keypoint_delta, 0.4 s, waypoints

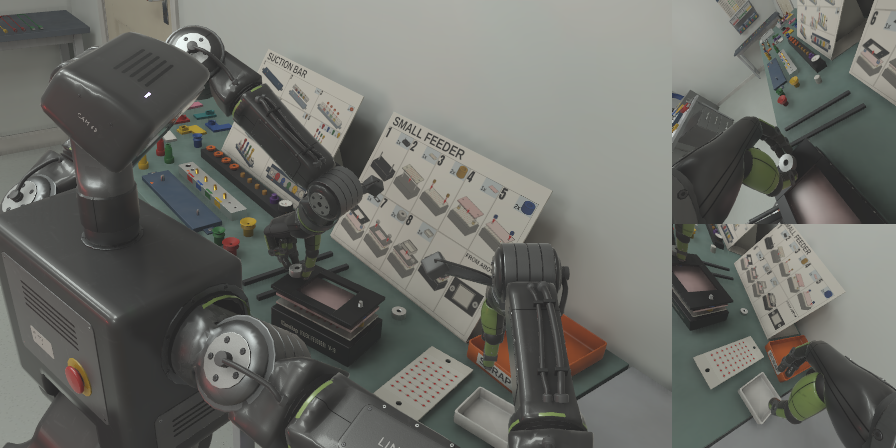R 243 600 717, 0 100 1, 28 -1 96, 40, tips 15 19 124, 23 74 125, 6 74 125, -10 40 66, -21 40 59. L -37 651 974, 0 100 2, 65 1 -76, 22, tips 15 -26 125, 24 -62 124, 7 -64 124, -10 -43 56, -22 -42 50. Base. Camera 1563, 2 50 87, 100 -5 0

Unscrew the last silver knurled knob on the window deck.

R500500500500500504498500496t500500500i500501500m500500500r500500499l499500499 L499501501462500480535500515t499502499i500495500m500495500r500500500l500500500 B500500500
